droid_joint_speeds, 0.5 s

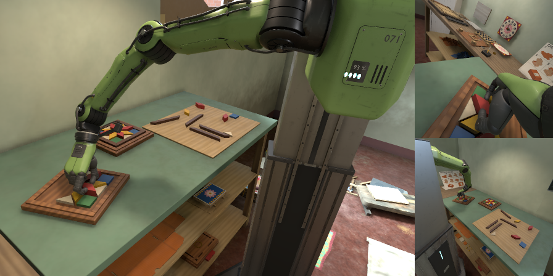R joints -55 70 55 41 69, 160 -632 40, -1 6 -100, 100 6 -1, 13, tips 18 27 107, 18 65 108, 6 44 65, -10 42 58. Torso joints 817. Base. Camera 702 -193 572, -87 -16 -47, -23 97 9

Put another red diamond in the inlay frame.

[0.02, -0.02, 0.00, -0.02, -0.02, 1.00, -0.001, -0.004, 0.001, -0.002, 0.005, 0.004, 0.000, 0.000, 0.000, 0.000, 0.000, 0.000, 0.000, 0.000, 0.000, 0.000]
